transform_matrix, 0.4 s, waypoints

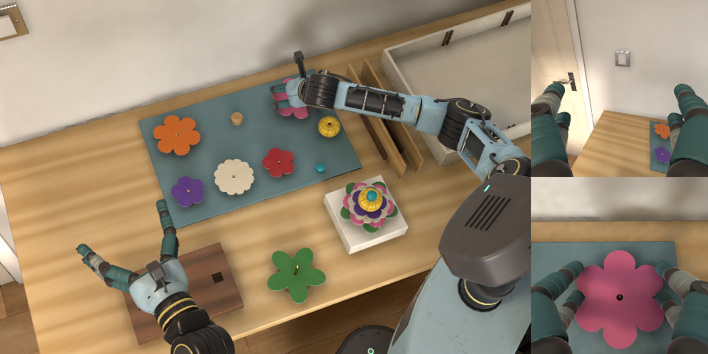R 615 -379 46, 49 -34 -80, -57 -82 0, 75, tips 19 -46 131, 19 45 131, -19 49 130, -19 -49 130. L 538 245 472, 93 -37 -7, -37 -93 -1, 112, tips 19 66 131, 19 -66 131, -19 -66 131, -19 66 131. Base. Camera 150 486 1476, 24 -39 -89, -82 -56 3
right matrix: 0.660 -0.571 0.489 0.615 -0.459 -0.821 -0.339 -0.379 0.595 -0.001 -0.804 0.046; gripper: 0.075; thumb: 0.019 -0.046 0.131; index: 0.019 0.045 0.131; middle: -0.019 0.049 0.130; ring: -0.019 -0.049 0.130
left matrix: 0.064 -0.368 0.928 0.538 -0.035 -0.930 -0.366 0.245 0.997 -0.009 -0.072 0.472; gripper: 0.112; thumb: 0.019 0.066 0.131; index: 0.019 -0.066 0.131; middle: -0.019 -0.066 0.131; ring: -0.019 0.066 0.131
base: 0.000 0.000 0.000

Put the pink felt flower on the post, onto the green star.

right matrix: 0.731 -0.447 0.516 0.599 -0.358 -0.894 -0.268 -0.352 0.582 0.011 -0.813 0.109; gripper: 0.076; index: 0.019 0.046 0.131; middle: -0.019 0.041 0.131; ring: -0.019 -0.041 0.130
left matrix: 0.062 -0.368 0.928 0.538 -0.035 -0.930 -0.366 0.245 0.997 -0.010 -0.071 0.472
